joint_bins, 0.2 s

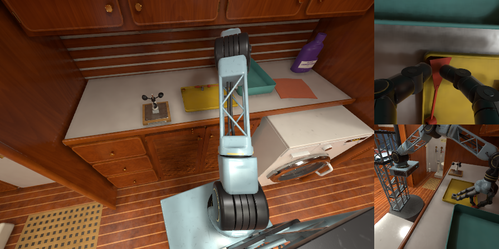R joints 17 53 -18 60 10 70 156, 822 -395 948, -6 -7 -100, -99 14 5, 10, tips 0 -19 176, 30 125 156, 0 14 179, -30 125 157. Torso joints 445. Base. Camera 13 179 1592, 60 -20 -77, -32 -95 0

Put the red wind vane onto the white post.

128 128 128 128 128 128 128 0 128 130 128 128 128 128 128 125 127 128 128 128 128 128 128 128
